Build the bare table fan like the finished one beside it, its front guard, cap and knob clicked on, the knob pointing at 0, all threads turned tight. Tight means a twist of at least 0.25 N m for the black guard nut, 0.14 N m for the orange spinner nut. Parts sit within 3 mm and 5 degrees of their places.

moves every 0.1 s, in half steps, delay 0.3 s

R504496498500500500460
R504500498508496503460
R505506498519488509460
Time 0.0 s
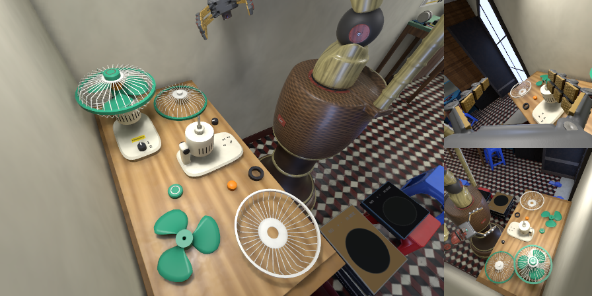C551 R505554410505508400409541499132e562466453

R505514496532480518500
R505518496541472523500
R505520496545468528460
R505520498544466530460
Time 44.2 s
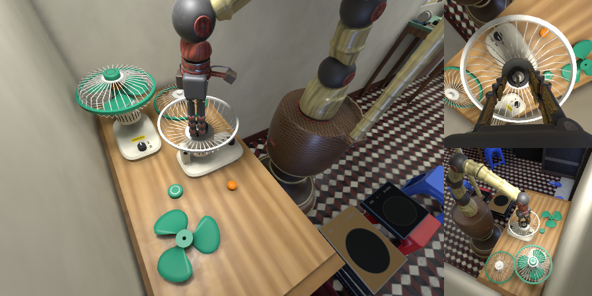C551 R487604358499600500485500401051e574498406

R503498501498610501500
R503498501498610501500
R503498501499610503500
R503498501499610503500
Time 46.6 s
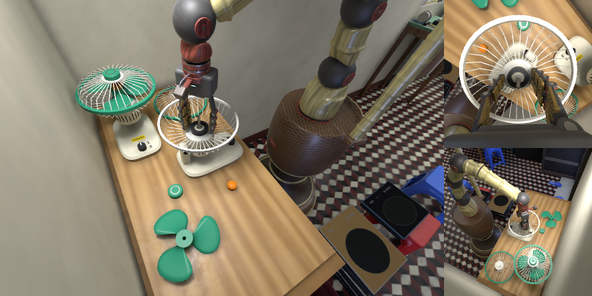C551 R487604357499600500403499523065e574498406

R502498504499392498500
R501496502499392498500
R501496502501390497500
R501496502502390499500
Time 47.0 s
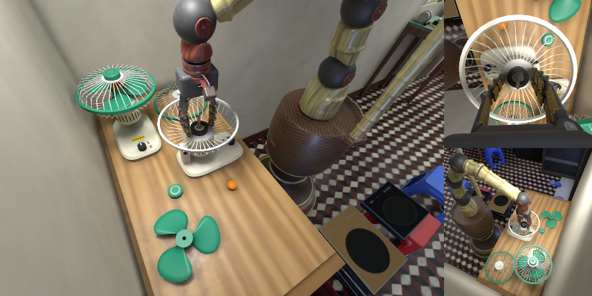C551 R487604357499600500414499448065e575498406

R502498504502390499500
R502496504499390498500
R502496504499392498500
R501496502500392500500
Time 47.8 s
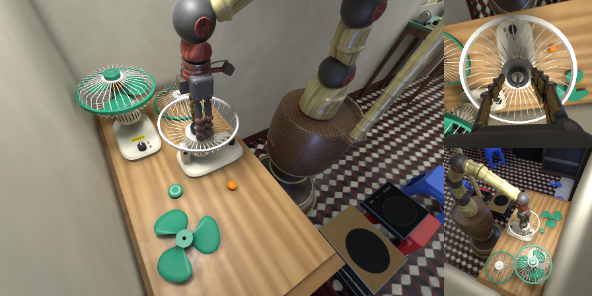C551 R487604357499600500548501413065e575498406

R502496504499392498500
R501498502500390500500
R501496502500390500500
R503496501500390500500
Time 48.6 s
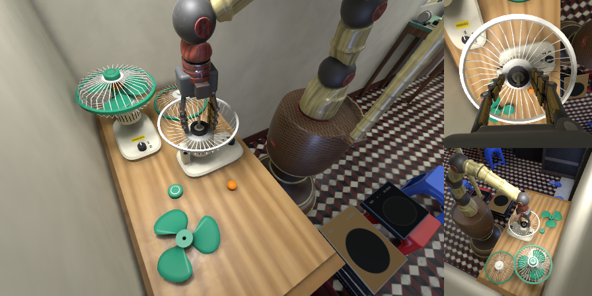C551 R487604357499600500589501546065e575498406

hold
hold
hold
hold
R502496504500506500500
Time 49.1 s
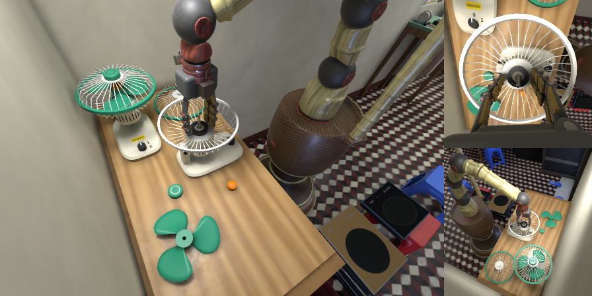C551 R487604357499600501578501563065e575498406

R502498504500542500500
R501498502501582502500
R501498502499606503500
R501498502499610503496
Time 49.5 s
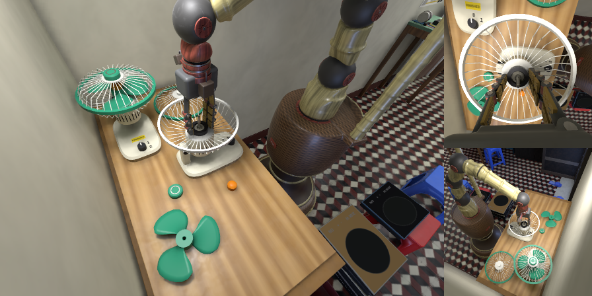C551 R487604357499600501578500562052e575498406

R502498504499610503500
R502498504499610503500
R502498504499610503500
R502498504499610503500
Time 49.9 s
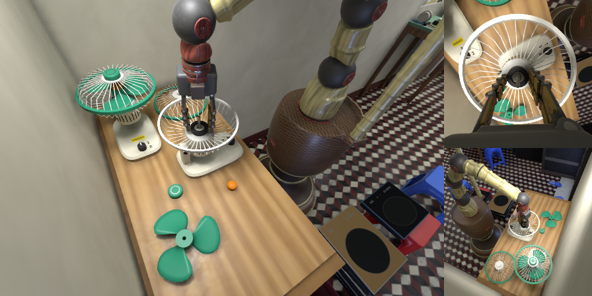C551 R487604357499600501600501502052e574498405

R501498502501610502500
R501498502501610502500
R501498502501610502500
R503498501499610503500
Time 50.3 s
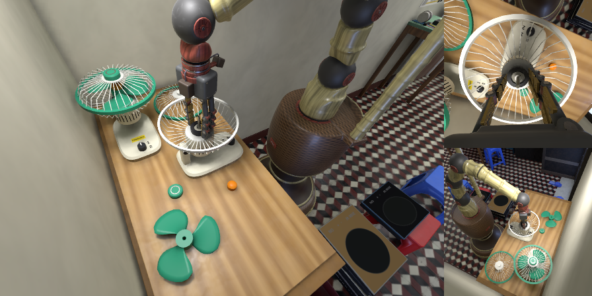C551 R487604358499600500573501432052e574498406

R503498501499610503500
R503498501501610502500
R503498501498610501500
R503498501498610501500
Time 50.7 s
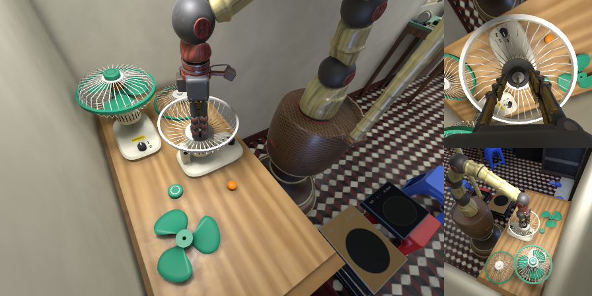C551 R487605358499600500505500400052e574498406

R503498501499610503500
R503498501499610503500
R501498502499610503500
R501498502499610503500
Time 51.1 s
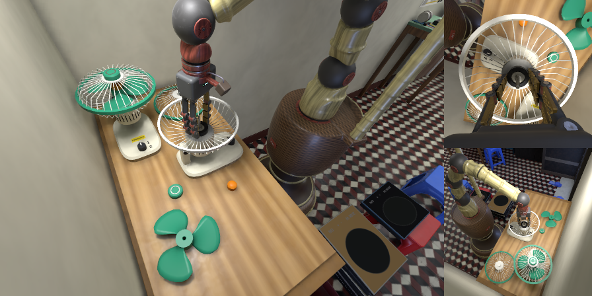C551 R487605358499600501434500425052e574499405

R501498502499610503500
R501498502499610503500
R501498502500610504500
R501498502500602504500
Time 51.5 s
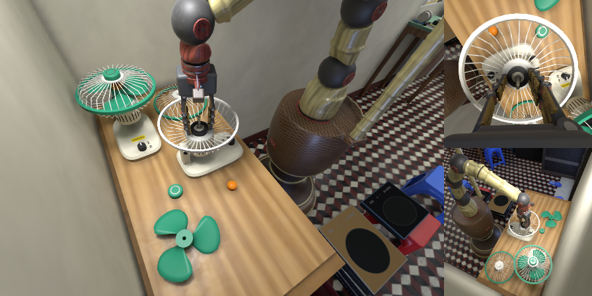C551 R487605358500600501400500492052e574499405

R501496502500566504500
R501496502501528502500
hold
hold
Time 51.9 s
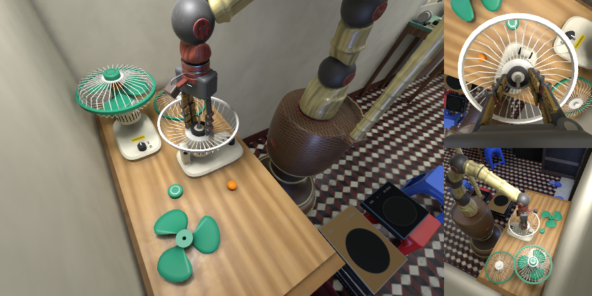C551 R487605358500600500422499563052e574499405

R501496502501498502514
hold
hold
hold
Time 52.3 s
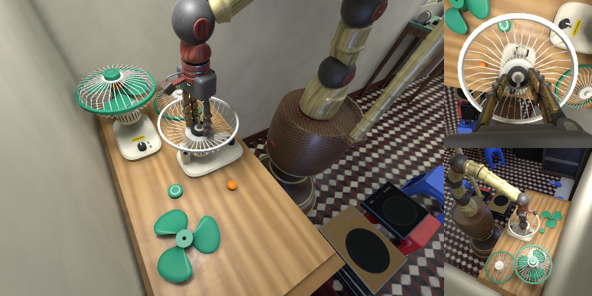C551 R487605358500600500431499572051e574499405

hold
R502496504500492500500
R502496504500458500500
R502498504500418500500
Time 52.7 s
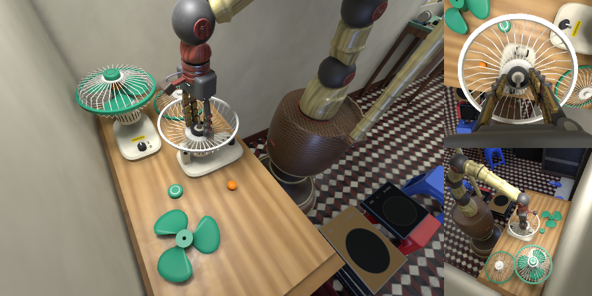C551 R487605357499600501430499571057e574499405

R503498501500396500500
R503496501499390498500
R501496502499390498500
R500496504501390497500
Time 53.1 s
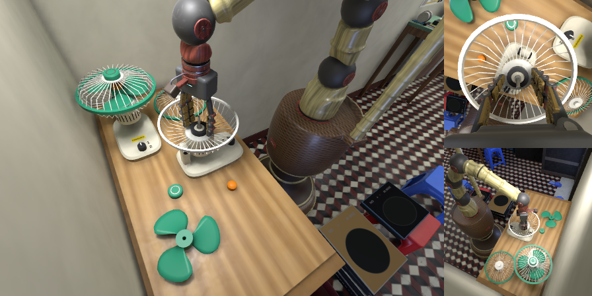C551 R487605358499600501413499549066e574499406

R502498504502390499500
R501496502500390500500
R503496503499392498500
R502496504499392498500
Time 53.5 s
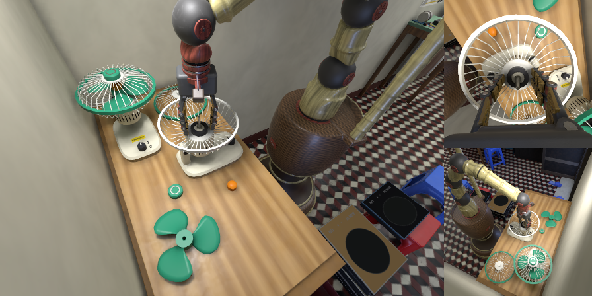C551 R487605357499600501403499475066e574499406

R502498504502390499500
R501498502502390499500
R501496502499390498500
R501496502499392498500
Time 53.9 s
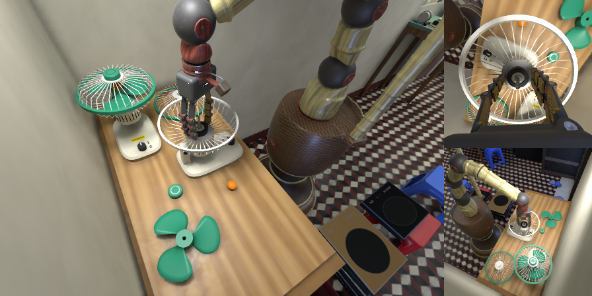C551 R487605357499600500448500415066e574499406

R502496504500392500500
R502496504502390499500
R502496504502390499500
R501498502501390497500
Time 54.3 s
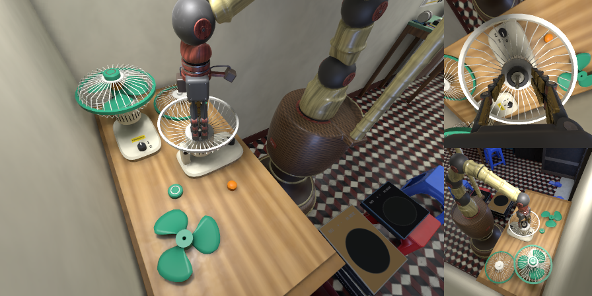C551 R487605357499600500522500402066e574499406

R501498502499390498500
R501496502499390498500
R502496504500392500500
R503496503500392500500
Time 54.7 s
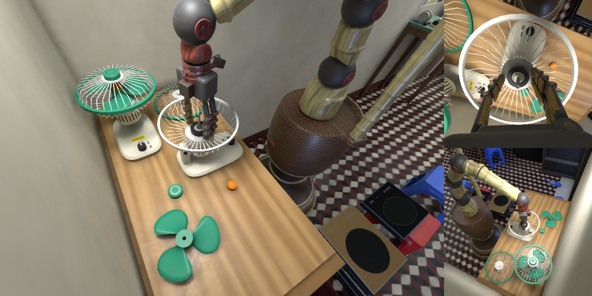C551 R487605357499600501584501445066e574499405

R503498503500390500500
R501496502501398497484
R501496502502432499500
R501496502500472500500
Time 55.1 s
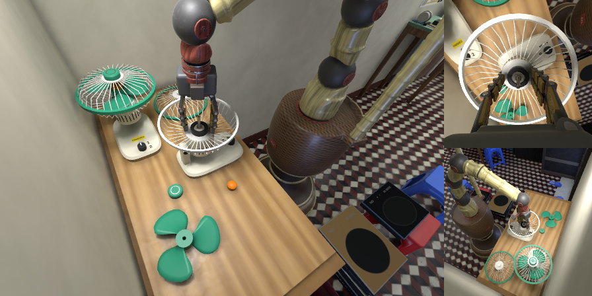C551 R487605358499600500598501519066e575499406

hold
hold
hold
R502498504500500500495
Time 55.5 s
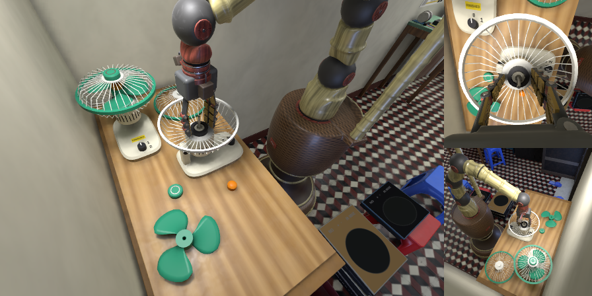C551 R487605357499600501577500563063e574499405

hold
R502498504500506500500
R501498502500542500500
R501498502498582501500
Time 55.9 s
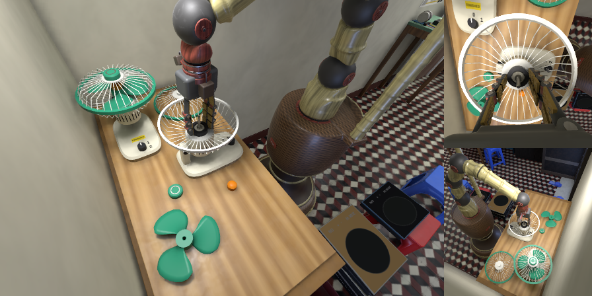C551 R487605357499600501578500563052e575499406

R502498504499604503500
R502498504499608503500
R502498504499608503500
R502498504499608503500
